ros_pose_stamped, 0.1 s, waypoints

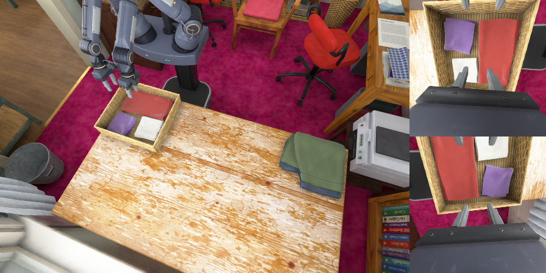R 487 -123 975, 18 9 -98, 98 1 18, 44. L 494 9 976, 17 -10 -98, -98 7 -18, 44. Base. Camera 984 611 1837, -38 -16 -91, -32 95 -4
right_pose: {position: {x: 0.4872, y: -0.1227, z: 0.9753}, orientation: {x: 0.697, y: 0.710, z: 0.095, w: 0.032}}
right_gripper: {position: 0.0443}
left_pose: {position: {x: 0.4938, y: 0.0086, z: 0.9757}, orientation: {x: -0.674, y: 0.732, z: -0.094, w: 0.029}}
left_gripper: {position: 0.0439}
base: {forward: 0.0000, left: 0.0000, turn_left: 0.000}

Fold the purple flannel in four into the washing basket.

right_pose: {position: {x: 0.4492, y: -0.1353, z: 0.9953}, orientation: {x: 0.697, y: 0.711, z: 0.089, w: 0.032}}
right_gripper: {position: 0.0603}
left_pose: {position: {x: 0.4559, y: 0.0277, z: 0.9957}, orientation: {x: -0.683, y: 0.725, z: -0.076, w: 0.034}}
left_gripper: {position: 0.0609}
base: {forward: -0.0001, left: 0.0006, turn_left: 0.000}
